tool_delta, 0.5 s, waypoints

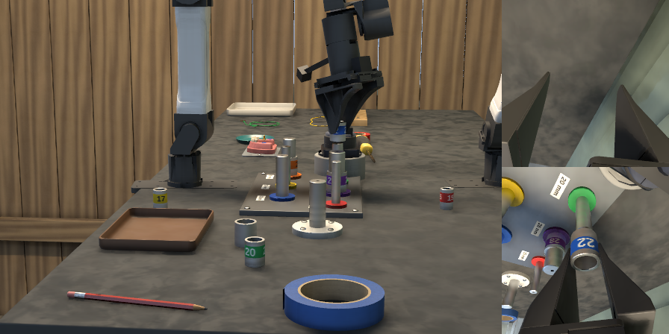R 159 232 1514, 16 97 -19, 77 0 63, 28. L 467 237 1216, -1 100 1, 100 1 2, 75. Camera 349, 0 20 98, 100 0 0

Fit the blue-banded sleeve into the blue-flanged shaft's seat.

R479409484500500500490 L500500500
